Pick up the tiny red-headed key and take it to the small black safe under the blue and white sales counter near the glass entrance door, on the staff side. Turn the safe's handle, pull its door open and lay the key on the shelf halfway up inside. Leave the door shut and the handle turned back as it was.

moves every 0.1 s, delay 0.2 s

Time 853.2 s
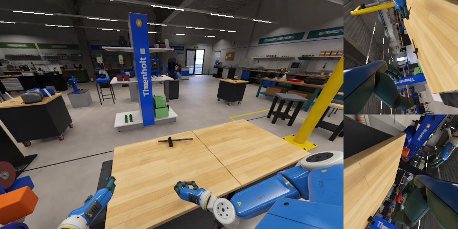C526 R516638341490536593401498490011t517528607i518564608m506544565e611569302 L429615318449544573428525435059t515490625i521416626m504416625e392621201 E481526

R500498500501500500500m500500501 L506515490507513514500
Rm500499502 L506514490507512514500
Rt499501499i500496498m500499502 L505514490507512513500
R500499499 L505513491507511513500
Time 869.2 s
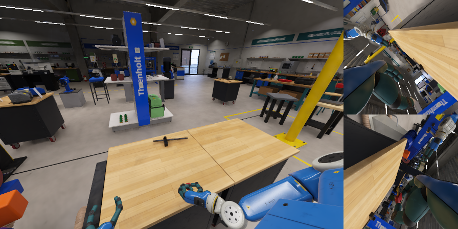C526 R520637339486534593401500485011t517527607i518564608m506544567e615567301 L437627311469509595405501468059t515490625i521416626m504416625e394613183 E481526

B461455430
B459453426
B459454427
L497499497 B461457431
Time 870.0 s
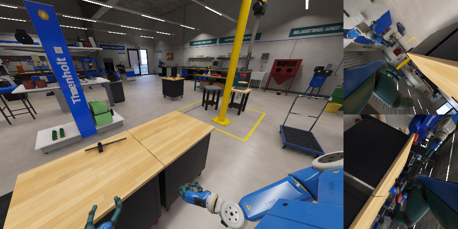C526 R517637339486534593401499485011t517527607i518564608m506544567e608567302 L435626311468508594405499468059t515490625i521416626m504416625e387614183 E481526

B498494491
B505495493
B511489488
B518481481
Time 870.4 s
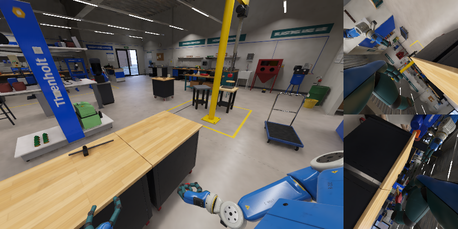C526 R517637339486534593401499485011t517527607i518564608m506544567e611567300 L434626311468509594405500468059t515490625i521416626m504416625e389614184 E481526

B523474473
B529468466
B533463460
B537458455
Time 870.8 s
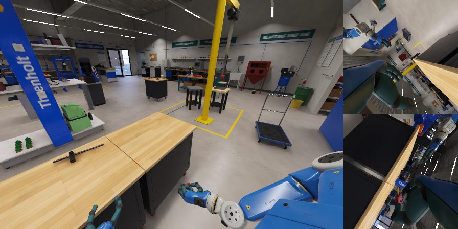C525 R519636340486534593401500485011t517527607i518564608m506544567e614567300 L437627312469509595405501468059t515490625i521416626m504416625e393614183 E481526

B540453450
B544450446
B546447443
B546446442
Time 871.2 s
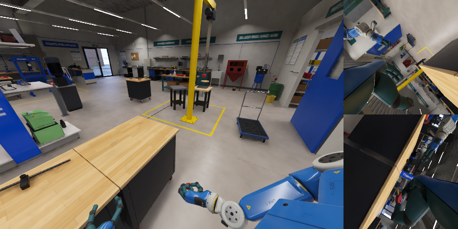C526 R519637339486534593401500485011t517527607i518564608m506544567e612567299 L436627312468509594405500468059t515490625i521416626m504416625e392614180 E481526

B547444441
B547445442
B545447443
B544449444
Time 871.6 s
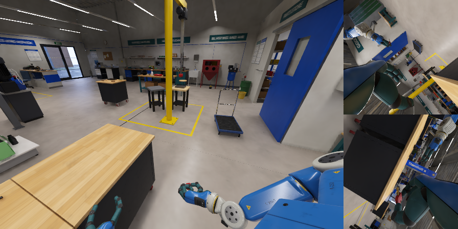C526 R519637339486534593401500485011t517527607i518564608m506544567e611567297 L436627311468509594405500468059t515490625i521416626m504416625e391614179 E481526

B541453449
B538456453
B534461458
B530466463
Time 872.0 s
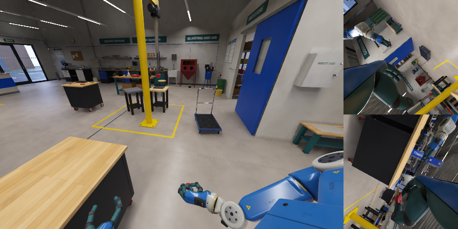C526 R518637339486534593401499485011t517527607i518564608m506544567e611567297 L435627311468509594405500468059t515490625i521416626m504416625e390614179 E481526

B525472469
B519478477
B514485484
B508492491
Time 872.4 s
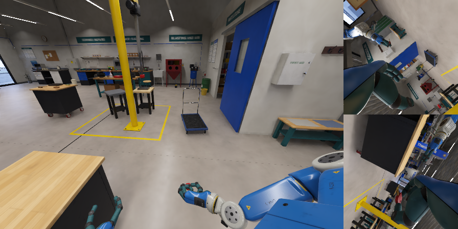C526 R518637338486534593401499485011t517527607i518564608m506544567e611567297 L435627311468509594405500468059t515490625i521416626m504416625e390614181 E481526

B503498497
B504498500
B509496501
B515494502
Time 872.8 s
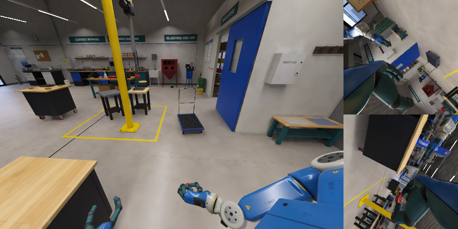C526 R518637338486534593401499485011t517527607i518564608m506544567e613567298 L435627311468509594405500468059t515490625i521416626m504416625e390613183 E481526

B521492502
B526490502
B531488503
R501499500 B535486503
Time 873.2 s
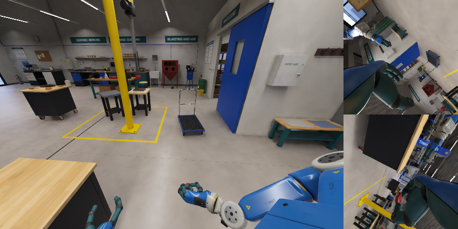C526 R519637339486534593401500485011t517527607i518564608m506544567e615567298 L436627312468509594405500468059t515490625i521416626m504416625e392614184 E481526

B540484503
B544483504
B548481504
B553480504
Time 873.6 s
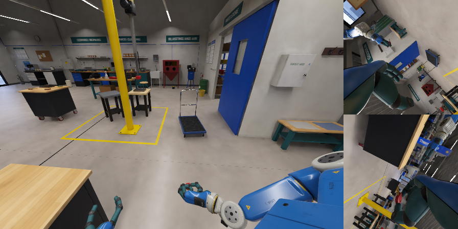C526 R518637339486534593401500485011t517527607i518564608m506544567e614567297 L436627312468509594405500468059t515490625i521416626m504416625e391614183 E481526

B556478504
B560477505
B562475505
B564475505
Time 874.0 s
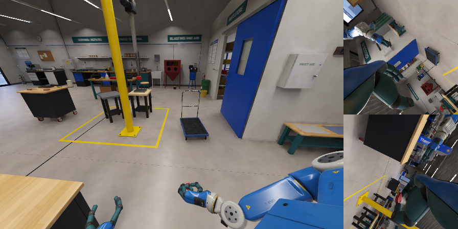C526 R518637339486534593401500485011t517527607i518564608m506544567e614567296 L436627312468509594405500468059t515490625i521416626m504416625e391614182 E481526

B567474506
B568474506
B569473506
B571472506
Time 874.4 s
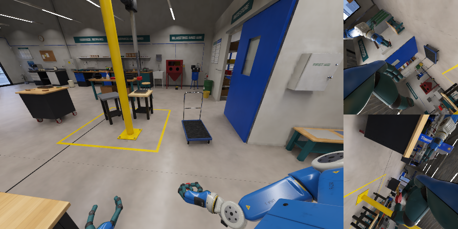C526 R518637339486534593401500485011t517527607i518564608m506544567e614567295 L435627311468509594405500468059t515490625i521416626m504416625e391614181 E481526

B572472506
B572472506
B573471506
B571472505
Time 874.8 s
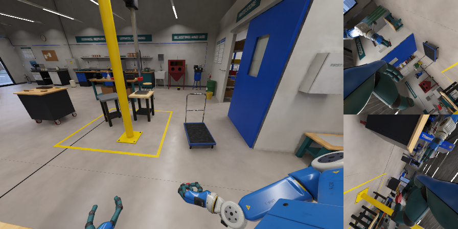C526 R518637339486534593401500485011t517527607i518564608m506544567e614567295 L435627311468509594405500468059t515490625i521416626m504416625e391614181 E481526

B569473505
B568473506
B567474506
B564475505
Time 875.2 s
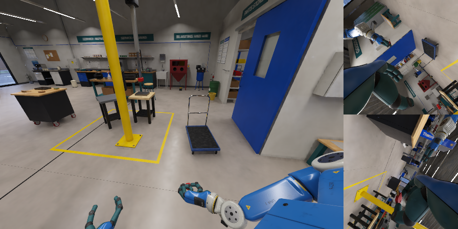C526 R518637339486534593401499485011t517527607i518564608m506544567e614567295 L435627311468509594405500468059t515490625i521416626m504416625e391614181 E481526

B562476505
B559477505
B555479505
B551480504
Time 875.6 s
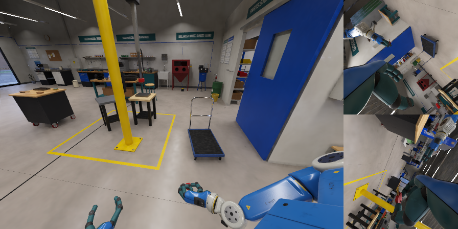C526 R518637339486534593401499485011t517527607i518564608m506544567e614567295 L435627311468509594405500468059t515490625i521416626m504416625e391614181 E481526

B548481504
B544482503
B539484503
B534487503
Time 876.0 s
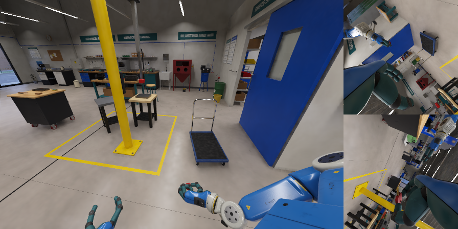C526 R518637339486534593401499485011t517527607i518564608m506544567e614567296 L435627311468509594405500468059t515490625i521416626m504416625e391614182 E481526

B530489503
B525490502
B519492501
B514494501
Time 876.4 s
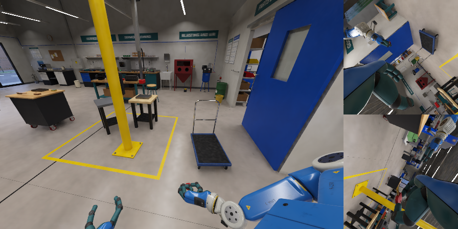C526 R518637339486534593401499485011t517527607i518564608m506544567e614567297 L435627311468509594405500468059t515490625i521416626m504416625e391614183 E481526

B509497501
hold
hold
hold
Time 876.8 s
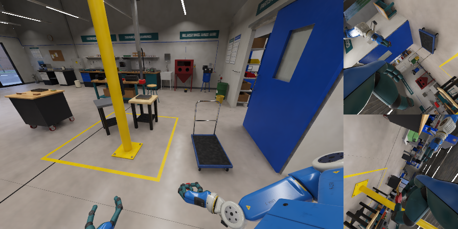C526 R518637339486534593401499485011t517527607i518564608m506544567e614567298 L435627311468509594405500468059t515490625i521416626m504416625e391614184 E481526

hold
hold
E510503
E533511
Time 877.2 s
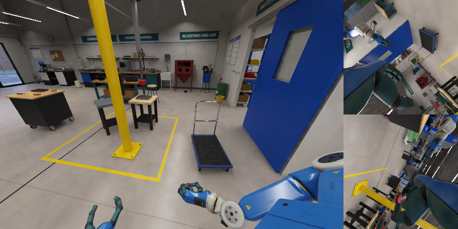C526 R518637339486534593401500485011t517527607i518564608m506544567e614567299 L436627311468509594405500468059t515490625i521416626m504416625e391614185 E481526

E559519
E573524
E564521
hold
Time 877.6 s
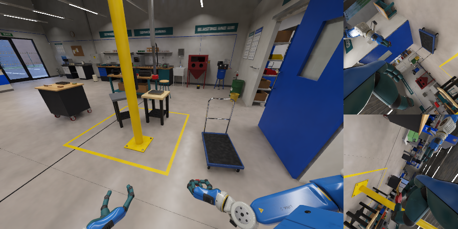C528 R534636335500534594400500500011t517527607i518564608m506544567e623566282 L448626320482509598402500482059t515490625i521416626m504416625e386613201 E490529

hold
hold
hold
hold
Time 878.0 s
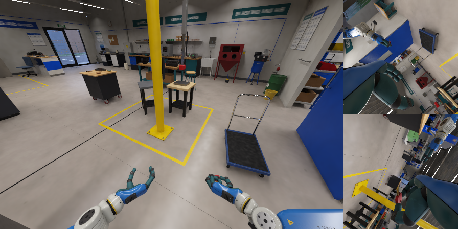C532 R553634328516534593402500518011t517527607i518564608m506544567e631564259 L466624328500509600400500500059t515490625i521416626m504416625e383611222 E500532

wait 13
B502500501
B505500502
B509500503
B513501505
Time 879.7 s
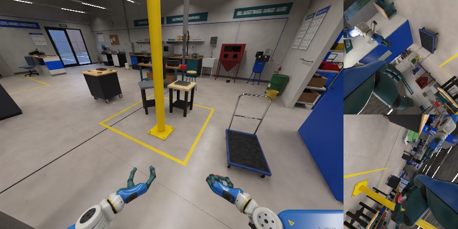C532 R553634328517534593402499518011t517527607i518564608m506544567e631564259 L466624328500509600400500500059t515490625i521416626m504416625e383611223 E500532

B518501508
B522501510
B526501511
B530502512
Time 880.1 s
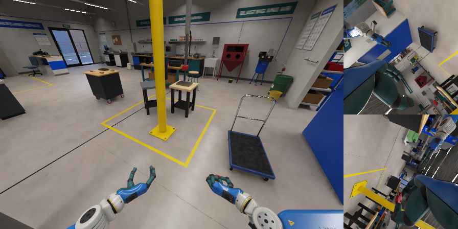C532 R553634328517534593402499518011t517527607i518564608m506544567e631564258 L466624328500509600400500500059t515490625i521416626m504416625e383611222 E500532

B535502514
B540502517
B543502519
B547503520
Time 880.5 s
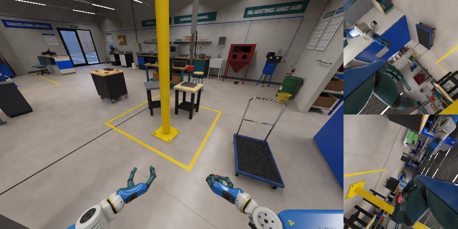C532 R553634328517534593402499518011t517527607i518564608m506544567e631564257 L466624328500509600400500500059t515490625i521416626m504416625e383611222 E500532

B550503521
B553504522
B556504524
B559504525
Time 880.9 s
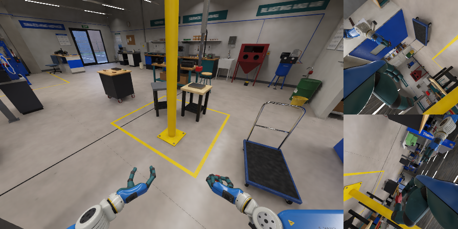C532 R553634328517534592402499518011t517527607i518564608m506544567e631564255 L466624328500509600400500500059t515490625i521416626m504416625e383611221 E500532

B563504527
B566504528
B568505529
B569505529
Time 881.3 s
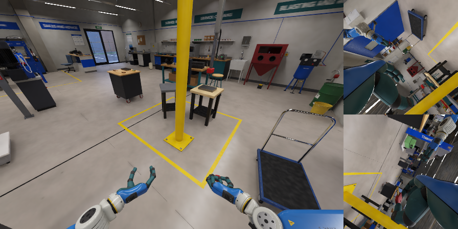C532 R553634328517534593402499518011t517527607i518564608m506544567e631564254 L466624328500509600400500500059t515490625i521416626m504416625e383611221 E500532

B572505530
B574505531
B575506532
B576506532
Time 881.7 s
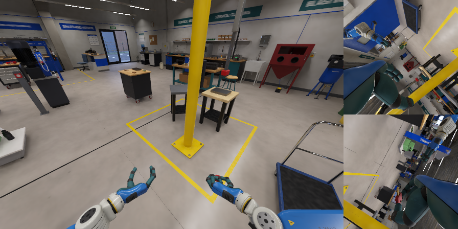C532 R553634328517534593402499518011t517527607i518564608m506544567e631564254 L466624328500509600400500500059t515490625i521416626m504416625e383611220 E500532

B576505532
B578505533
B577506533
B578506533
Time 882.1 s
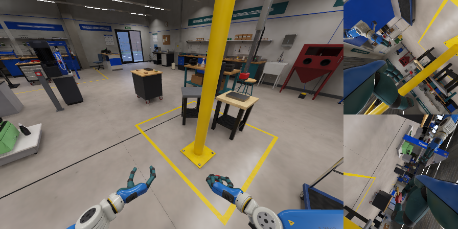C532 R553634327517534592402499518011t517527607i518564608m506544567e631564253 L466624328500509600400500500059t515490625i521416626m504416625e383611220 E500532

B578506533
B577506533
B576506532
B576505532
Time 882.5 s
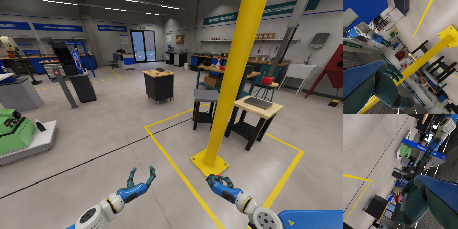C532 R553635327517534592402499518011t517527607i518564608m506544567e630564259 L466624328500509600400500500059t515490625i521416626m504416625e383611222 E500532

B574505532
B573505531
B572505530
B569505529
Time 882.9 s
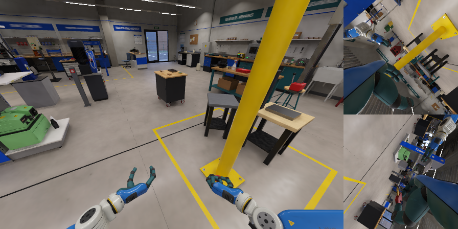C532 R553634327517534592402499518011t517527607i518564608m506544567e631564253 L466624328500509600400500500059t515490625i521416626m504416625e383611219 E500532

B568505529
B566505528
B562504527
B560504526
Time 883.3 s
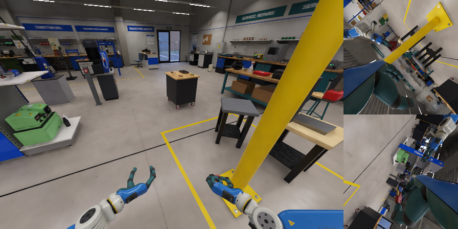C532 R553634327517534592402499518011t517527607i518564608m506544567e631564254 L466624328500509600400500500059t515490625i521416626m504416625e383611220 E500532

B558504524
B554504523
B551503522
B546503520
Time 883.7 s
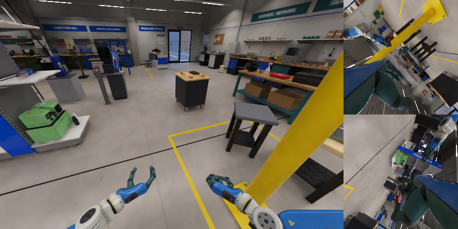C532 R553634327517534592402499518011t517527607i518564608m506544567e631564254 L466624328500509600400500500059t515490625i521416626m504416625e383611220 E500532

B544503518
B540502516
B536502515
B532502514
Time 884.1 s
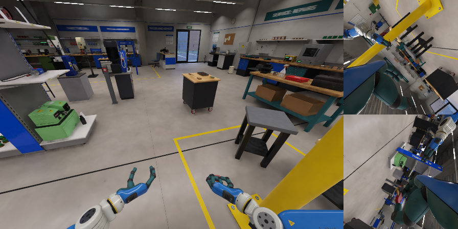C532 R553634327517534592402500518011t517527607i518564608m506544567e631564256 L466624328500509600400500500059t515490625i521416626m504416625e383611220 E500532

B527501512
B522501510
B518501508
B515501506
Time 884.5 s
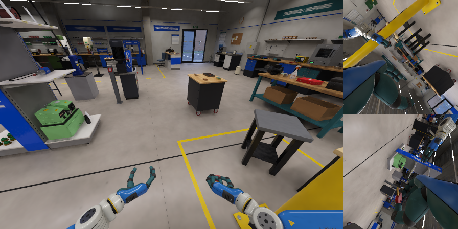C532 R553635327517534592402500518011t517527607i518564608m506544567e631564256 L466624327500509600400500500059t515490625i521416626m504416625e383611221 E500532

B510500504
hold
B502500500
B503500500
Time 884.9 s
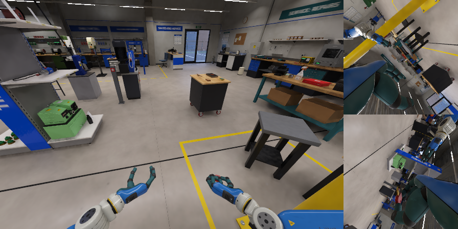C532 R553634327517534592402500518011t517527607i518564608m506544567e631564258 L466624327500509600400500500059t515490625i521416626m504416625e383611221 E500532

B507500500
B510500500
B514501500
B518501501
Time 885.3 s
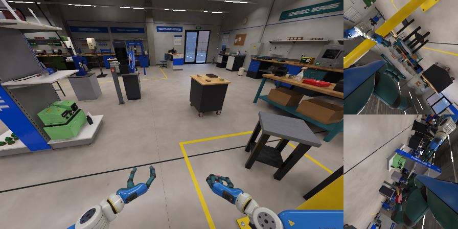C532 R553634328517534593402499518011t517527607i518564608m506544567e631564259 L466624328500509600400500500059t515490625i521416626m504416625e383611223 E500532

B522500501
B524500500
B528500500
B532501501
